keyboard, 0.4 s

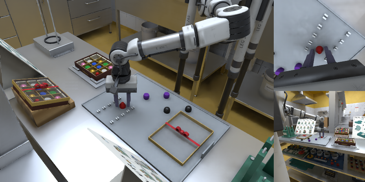R -52 577 626, 0 100 0, -100 0 -1, 34. Camera 604, 0 63 77, 100 -1 0

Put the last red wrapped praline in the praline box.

> f1 x3
